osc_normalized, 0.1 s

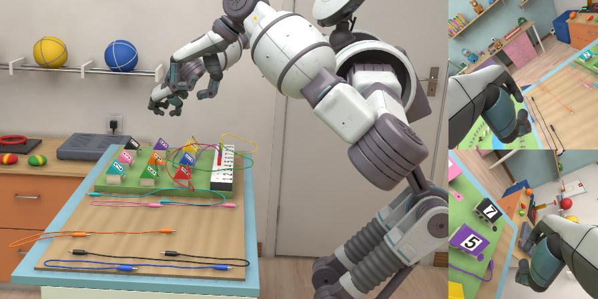R 731 -346 175, -8 -54 -84, 99 -14 0, 7, tips 24 38 133, 26 78 136, 9 55 93. L 519 450 406, 0 0 -100, -100 1 0, 8, tips 24 -39 133, 26 -79 135, 9 -54 93. Base. Camera 319 1790 688, 9 -96 -28, -99 -10 5

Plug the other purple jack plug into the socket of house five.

[-0.018, -0.063, -0.010, 0.073, -0.013, -0.014, 0.87, 0.000, 0.000, 0.000, 0.000, 0.000, 0.000, 0.000, 0.000, 0.000, 0.000, 0.000, 0.000, 0.000, 0.000, 0.000, 0.87, 0.000, 0.000, 0.000, 0.000, 0.000, 0.000, 0.000, 0.000, 0.000, 0.000, 0.000, 0.000]
